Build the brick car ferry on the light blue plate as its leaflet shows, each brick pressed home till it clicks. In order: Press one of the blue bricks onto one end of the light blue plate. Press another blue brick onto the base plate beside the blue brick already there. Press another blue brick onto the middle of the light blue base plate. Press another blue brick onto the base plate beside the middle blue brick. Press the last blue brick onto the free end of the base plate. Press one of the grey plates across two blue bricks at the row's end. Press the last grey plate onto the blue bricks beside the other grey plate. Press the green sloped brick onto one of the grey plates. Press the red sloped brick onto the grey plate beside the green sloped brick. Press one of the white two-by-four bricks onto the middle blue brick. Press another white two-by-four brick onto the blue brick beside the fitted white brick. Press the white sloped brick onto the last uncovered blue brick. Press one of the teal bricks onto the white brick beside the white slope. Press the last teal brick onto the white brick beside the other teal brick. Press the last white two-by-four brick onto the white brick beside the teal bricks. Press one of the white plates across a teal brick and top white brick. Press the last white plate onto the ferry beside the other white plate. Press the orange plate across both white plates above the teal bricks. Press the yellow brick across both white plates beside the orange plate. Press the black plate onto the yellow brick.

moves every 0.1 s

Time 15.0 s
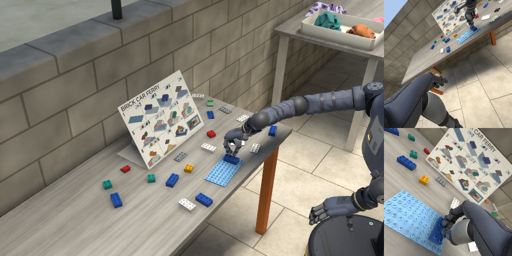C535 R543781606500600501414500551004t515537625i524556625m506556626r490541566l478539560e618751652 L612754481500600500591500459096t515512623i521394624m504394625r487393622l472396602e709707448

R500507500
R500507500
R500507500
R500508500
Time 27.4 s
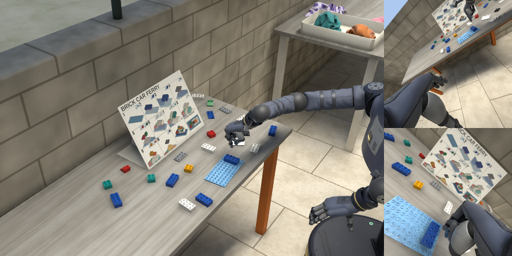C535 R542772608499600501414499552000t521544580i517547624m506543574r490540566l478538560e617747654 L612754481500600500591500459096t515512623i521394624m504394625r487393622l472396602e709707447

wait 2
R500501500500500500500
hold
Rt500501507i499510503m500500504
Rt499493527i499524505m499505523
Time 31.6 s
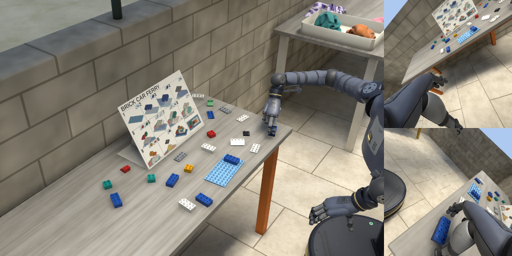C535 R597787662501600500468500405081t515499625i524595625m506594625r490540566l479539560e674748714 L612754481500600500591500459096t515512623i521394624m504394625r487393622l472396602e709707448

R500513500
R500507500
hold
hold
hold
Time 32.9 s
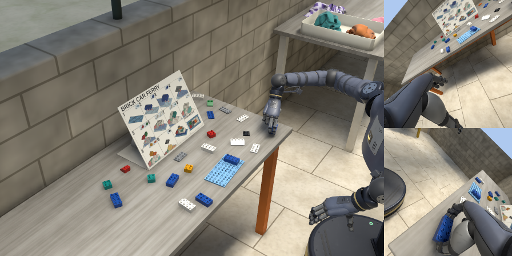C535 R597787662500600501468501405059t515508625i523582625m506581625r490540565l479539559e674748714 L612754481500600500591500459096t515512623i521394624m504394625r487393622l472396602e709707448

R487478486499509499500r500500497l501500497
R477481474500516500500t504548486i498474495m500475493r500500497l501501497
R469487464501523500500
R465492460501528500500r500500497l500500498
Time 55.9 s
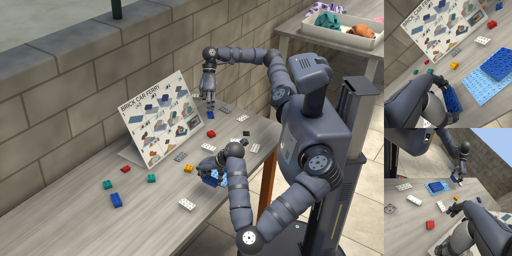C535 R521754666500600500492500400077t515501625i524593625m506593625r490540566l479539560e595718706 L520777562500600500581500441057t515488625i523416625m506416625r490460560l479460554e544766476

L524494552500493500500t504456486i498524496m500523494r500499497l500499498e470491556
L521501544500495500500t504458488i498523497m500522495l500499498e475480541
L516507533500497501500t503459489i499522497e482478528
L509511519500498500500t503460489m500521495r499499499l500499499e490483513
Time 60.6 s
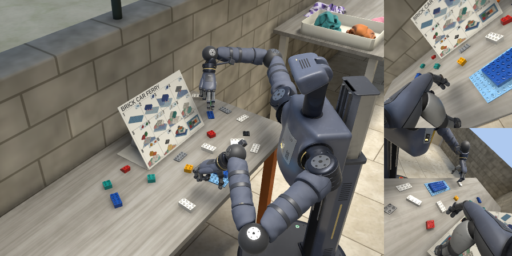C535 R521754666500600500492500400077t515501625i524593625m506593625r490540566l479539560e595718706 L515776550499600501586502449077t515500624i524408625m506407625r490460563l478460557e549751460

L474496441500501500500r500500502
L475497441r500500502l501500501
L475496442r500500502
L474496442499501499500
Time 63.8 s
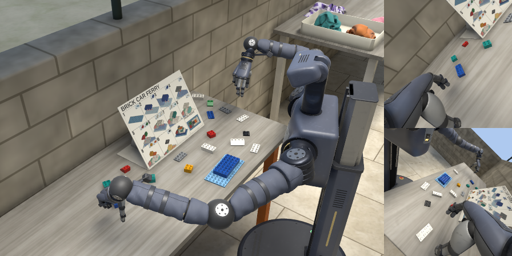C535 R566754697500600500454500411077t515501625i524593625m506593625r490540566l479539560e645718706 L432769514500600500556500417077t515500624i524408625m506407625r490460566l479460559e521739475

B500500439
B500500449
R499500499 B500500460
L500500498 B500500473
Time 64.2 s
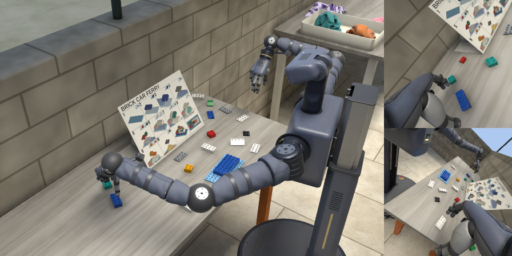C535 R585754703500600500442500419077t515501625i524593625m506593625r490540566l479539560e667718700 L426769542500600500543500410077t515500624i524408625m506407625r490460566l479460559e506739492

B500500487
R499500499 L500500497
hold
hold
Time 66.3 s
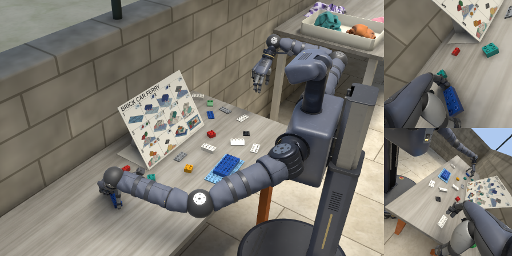C535 R586754704500600500441500419077t515501625i524593625m506593625r490540566l479539560e670718700 L425789544500600499543499410080t514500624i524406625m506405625r490460566l479460559e506747495

L500502500
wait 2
Lt501493500i500505500m500505500
Lt501486500i500513500m500513500
L500500500501501500500t500486500i500513500
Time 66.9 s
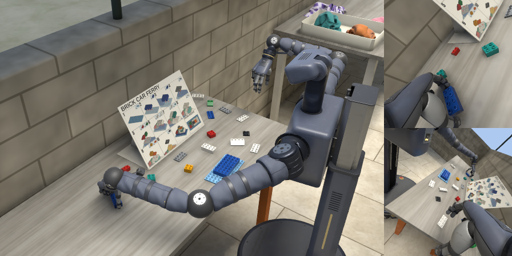C535 R586754704500600500441500419077t515501625i524593625m506593625r490540566l479539560e670718700 L425790544500600499543499410069t515495624i524411625m506410625r490460566l479460559e506747495

Lt500488500i500513500m500512500
L500498500500500500500i500503500m500502500
L500496500t502473496i499511499m500510498r500499498l500500498
L501488500t504456489i498518498m500517496r500500497
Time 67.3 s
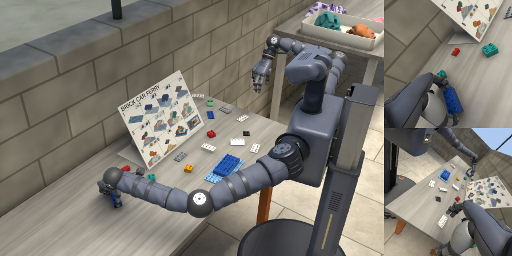C535 R586754704500600500441500419077t515501625i524593625m506593625r490540566l479539560e670718700 L425789544500600500542500409059t515490624i524416625m506416625r490460566l479460559e506747495

L503481501500501500500t504453486i498523496m500521494l501500497
L515479505499508500500t504452485i498526496m500524494r500500497
L529481509499516500500i498527495r500500497l501499498
L540487513500523500500l500500498e508497484
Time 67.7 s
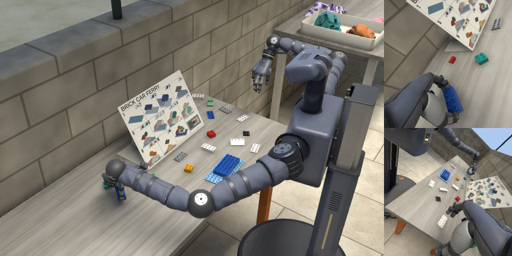C535 R586754704500600500441500419077t515501625i524593625m506593625r490540566l479539560e670718700 L432780546499600499531499405057t515488624i524416625m507416625r490460562l479460556e507745492

L546493515501528499500i498526495r500500497l500500498
L547496516500531499500
L546497516500533499500t505455486i498524496m499523494r500499497l500499498
L544498515500534499500t505456487i498523496m499522494l500499498
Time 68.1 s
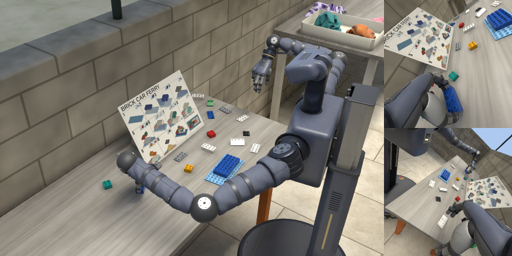C535 R586754704500600500441500419077t515501625i524593625m506593625r490540566l479539560e670718700 L452778553499600499485499401057t515488624i524417625m507416625r490460559l479460554e509745488

L542498514501534499500t505458488i498522497m499521495r500499498l500499498
L542498514501535499500r500499498l500499498
L541498514500536499500t504459489m499520495
L541498514499536499500e494502513
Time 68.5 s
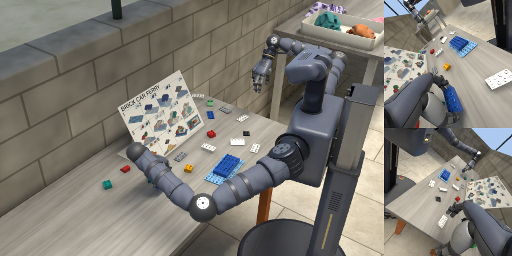C535 R586754703500600500441500419077t515501625i524593625m506593625r490540566l479539560e670718700 L468777558499600500443499418057t516489624i524417625m507416625r490459557l478459551e508747491

L541498515500536499500i498522497r499498499e493500514
L540498514500536499500e493498514
L541498514500535499500e491489514
L542497515500535499500e491481512
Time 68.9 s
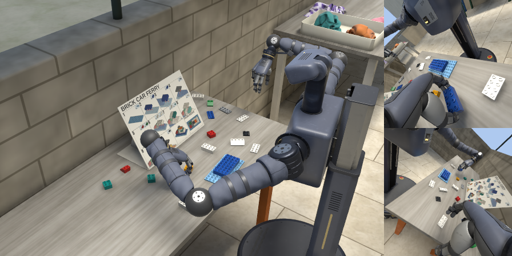C535 R586754704500600500441500419077t515501625i524593625m506593625r490540566l479539560e670718700 L488776565499600500406499466057t516489624i524416625m506416625r490457556l478458551e505745496

L543497515499535499500e490480516
L544498515499534499500e490480519
L545498515500533499500e490476522
L545499515500530499500e491474522
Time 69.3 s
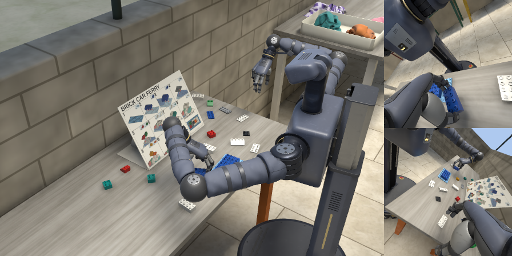C535 R586754704500600500441500419077t515501625i524593625m506593625r490540566l479539560e670718700 L508775571499600500402499518057t516489624i524416625m506416625r490457556l478458551e501736504

L544501515500526499500e492482526
L538505513500521499500e494495525
L529510510500515499500e496503521
L517513505500509499500
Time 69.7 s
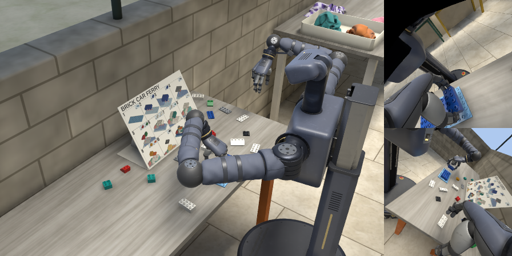C535 R586754704500600500441500419077t515501625i524593625m506593625r490540566l479539560e670718700 L525777576499600500413500548057t516489624i524416625m506416625r490457556l478458551e498732515

L507513502
L502508501501501500500
hold
L499500500500500500500
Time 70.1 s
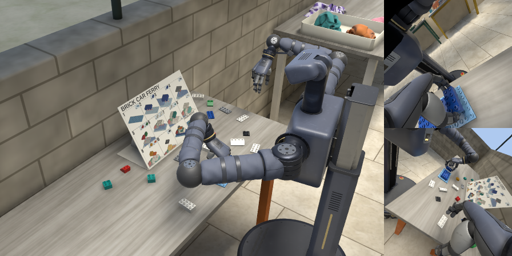C535 R586754704500600500441500419077t515501625i524593625m506593625r490540566l479539560e670718700 L526781577500600500414500552057t516489624i524416625m506416625r490457556l478458551e498734516

hold
hold
L500504501
L500509502500499500500
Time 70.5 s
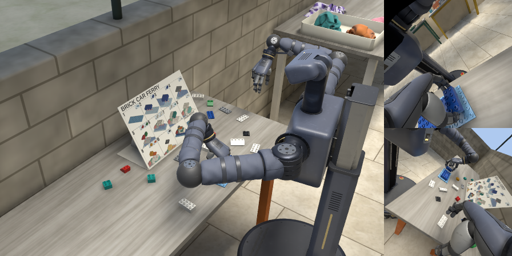C535 R586754704500600500441500419077t515501625i524593625m506593625r490540566l479539560e670718700 L526782577500600500414500552057t516489624i524416625m506416625r490457556l478458551e498734516

L499511502
L500510501
L501507501
L501505501
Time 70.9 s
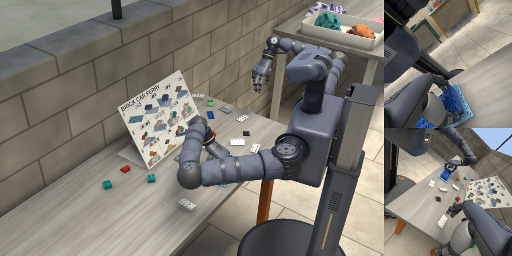C535 R586754704500600500441500419077t515501625i524593625m506593625r490540566l479539560e670718700 L526786578500600500414500551057t516489624i524416625m506416625r490457556l478458551e498736517

L500505501
L500504500
L500503500
Lt503457488i498523497m499521495
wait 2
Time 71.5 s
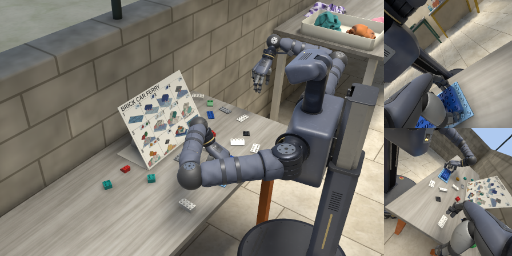C535 R586754704500600500441500419077t515501625i524593625m506593625r490540566l479539560e670718700 L526787578500600500414500551057t516488624i524416625m506416625r490457556l478458551e498737517

L500501500
L501500501
hold
L500503500
L500507499
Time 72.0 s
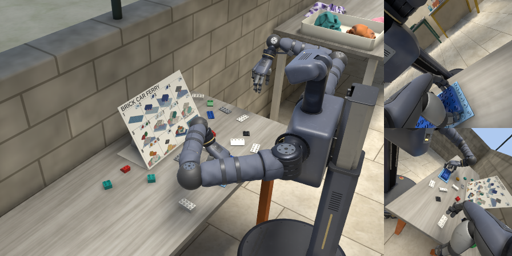C535 R586754704500600500441500419077t515501625i524593625m506593625r490540566l479539560e670718700 L526787578500600500414500551057t516488624i524416626m506416625r490457556l478458551e498737517

L500511500
L500515500
L500517499500500499500
L500516500t503456487i498523496m500521495
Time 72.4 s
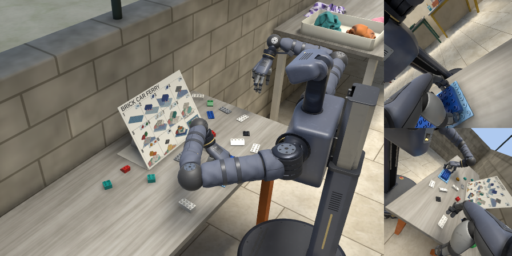C535 R587754703500600500441500419077t515501625i524593625m506593625r490540566l479539560e670718700 L527789578500600501414500551057t516489624i524417625m506417624r490457556l478458551e499738517

Lt503454486i498523496m500521495
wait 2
Ri499501500m500499500
Rt500497500i498504501m499486497 L499514500500500500500
Rt500492500i495509500m499467484
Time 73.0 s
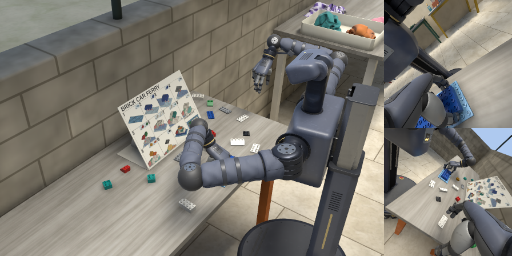C535 R587754703500600500441500419076t515499625i523596626m506585624r490540566l479539560e670718700 L527789578500600501414500551057t516489624i524417625m506417624r490457556l478458551e499739517

Rt500489499i493511499m500455461
Rt500490498i493508498m501468457
Rm501484470
hold
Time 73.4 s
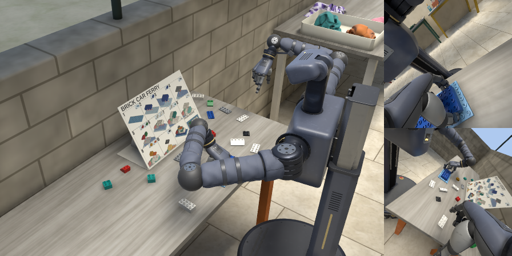C535 R587754703500600500441500419072t515488623i515605624m506545580r490540566l479539560e670718700 L527789578500600501414500551057t516489624i524417625m506417624r490457556l478458551e499739517

Ri500501500m500498493
hold
R493503501t500513502i500492502 L499511500t501476496i499512499m500511499
R485508502500501500500t500517500i500488501 L499504499t500501500i500501500m500501500
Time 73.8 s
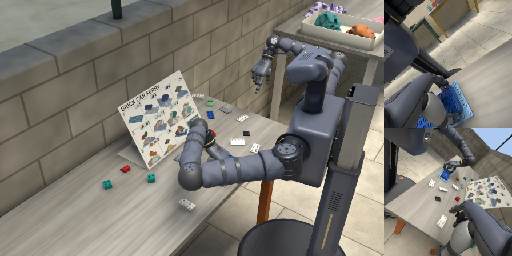C535 R585755704500600500441500420063t515494624i515599626m506543574r490540566l479539560e669719700 L527789578500600501414500551058t516490624i524417625m506417624r490457556l478458551e499739517

R474516504500502500500t500515498i500488501 L499501500t500501500i500498500m500499500
R462523507500504500500t500510492i500493499 L499501500t500502500i500497500m500497500e500497502
R455528508500505500500t501511486i500492490 L499495500t500502500i500496500m500497500e499492500
R452530508500506501500t501510486i500490485 L500485500t500508499i500493500m500492500r500501502l500501501
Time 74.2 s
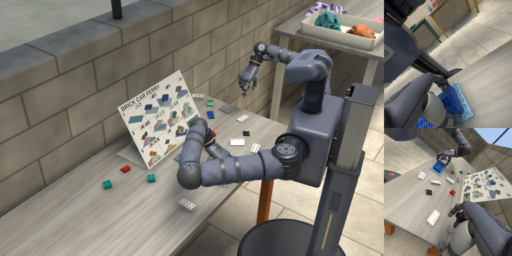C535 R568766707500600499436499423038t516512614i515585621m506543574r490540566l479539560e656732706 L526787578500600500414500551065t516493624i524413625m506414624r490457556l478458551e498737517

R452530507500506501500t501512489i501489483 L497476493500495500500t500509500i500491500m500490501r501504503l501503503
R453529507500506501500t500505495i501490490 L491473482500487500500t500506500i500495500m500493501r500501505l501502505
R457526506500505501500t500505498i500497496 L486476472500480500500t499501500i500499500m500499501r500501504
R464522505501504501500i500497499e468514500 L482479465500473500500t499499500r500498505l500500502
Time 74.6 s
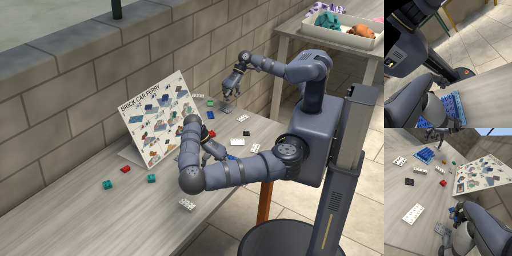C535 R550777710500600498430498428025t516519607i516575608m506543574r490540566l479539560e638747709 L523777571500600501406500535079t516500624i524407625m506406625r490459560l479461555e500732506

R473517504501503501500i500498499 L481482462499469500500r500501505l500500503
R483511503t501506499i501493498m500500498r500500498l500500498 L482485461499467500500
R491507502t500500499i500498500m500501500r499500500l500499500 L482486463500466500500t500499500r500501503l500500503
Rt501505498i501494498m500500498r500500498l500500498 L483486464500466500500
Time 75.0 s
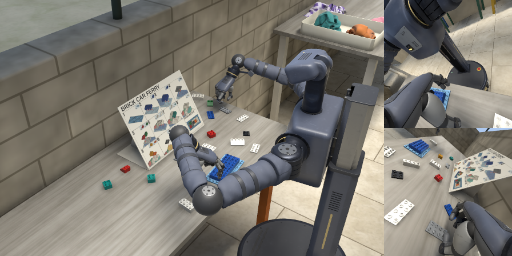C535 R541782711499600498428498430019t516523606i517571607m506544573r490540565l479539559e630750708 L513769553500600500402500479077t515499624i524407625m506407625r490460566l478461558e512729481

Rt500497500i500502501m500500501r500500501l500500501 L483486465500466500500
Rt500498501l500500501 L483487465500465500500l501500501
R500500500 L482487464499465500500
L481486464499466500500
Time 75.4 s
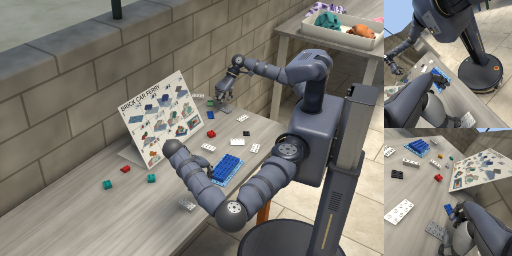C535 R541782711499600499428498430022t516521606i517572607m506543574r490540566l479539560e630750708 L505763537500600500427500431076t515499624i524407625m506407625r490460566l479461560e528728463

L481486464500468500500
L482486463500471500500
L483487466500475500500
L485489471500481500500
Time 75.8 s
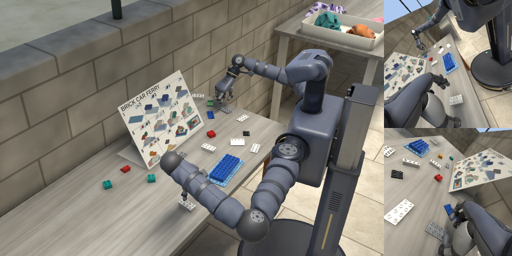C535 R541782711499600499428498430022t516521606i517572607m506544574r490540566l479539560e630750708 L497757521501600500462501408076t515499624i524407625m506407625r490460566l479461560e542727454

L488491477499487500500
L492494484499492501500
L496497491500495501500
L498498496500498500500
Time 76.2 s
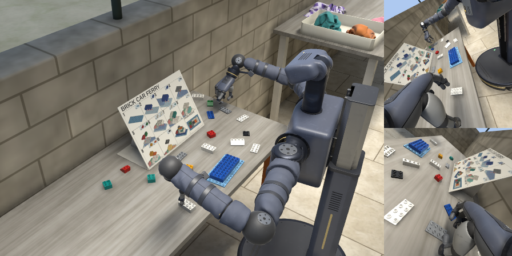C535 R541782711499600499428498430022t516521606i517572607m506544574r490540566l479539560e630750708 L494754515500600500473500404076t515499624i524407625m506407625r490460566l479461560e547727452

hold
hold
hold
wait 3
R501500501
